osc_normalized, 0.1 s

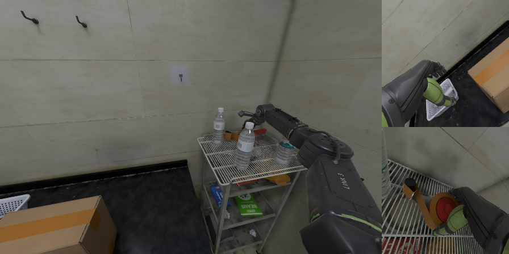R 551 -673 1082, 3 1 -100, 83 -55 2, 96, tips 15 -8 123, 21 109 122, 4 108 125, -13 103 122, -28 103 103. L 543 476 1158, 24 -12 -96, -87 41 -27, 75, tips 15 -2 124, 21 -92 125, 4 -91 126, -12 -92 121, -27 -91 108. Base. Head -28 26. Camera 105 -45 1469, 80 -42 -43, -47 -88 0

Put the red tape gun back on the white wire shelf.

[-0.001, -0.001, -0.014, 0.000, 0.000, 0.000, -0.81, 0.000, 0.000, 0.000, 0.000, 0.000, 0.000, 0.000, 0.000, 0.000, 0.000, -0.008, 0.002, 0.000, 0.000, 0.000, 0.000, 0.000, 0.000, 0.000, 0.000, 0.000, -0.57, 0.000, 0.000, 0.000, 0.000, 0.000, 0.000, 0.000, 0.000, 0.000, 0.000, 0.000, 0.000, 0.000, 0.000, 0.000, 0.000, 0.000, 0.000, 0.000, 0.000]
